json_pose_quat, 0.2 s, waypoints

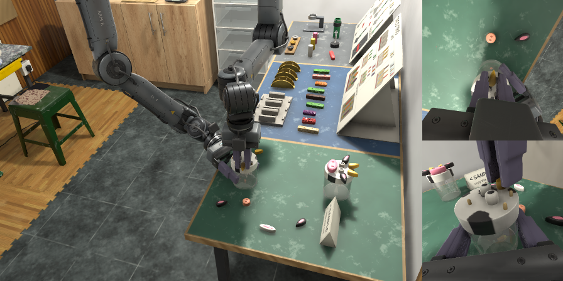R 360 79 42, 84 48 -24, 50 -87 0, 71. L 393 68 107, 0 0 -100, -39 -92 0, 17. Base. Camera 1169 -88 806, -79 8 -61, 17 98 -9
{"right": {"position": [0.360, 0.079, 0.042], "rotation": [0.161, -0.761, -0.202, -0.595], "gripper": 0.071}, "left": {"position": [0.393, 0.068, 0.107], "rotation": [0.001, -0.980, 0.197, -0.001], "gripper": 0.017}, "base": [0.000, 0.000, 0.000]}

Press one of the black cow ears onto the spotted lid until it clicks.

{"right": {"rotation": [0.162, -0.761, -0.203, -0.595], "gripper": 0.066}, "left": {"position": [0.387, 0.072, 0.113], "rotation": [0.001, -0.986, 0.165, -0.001]}}
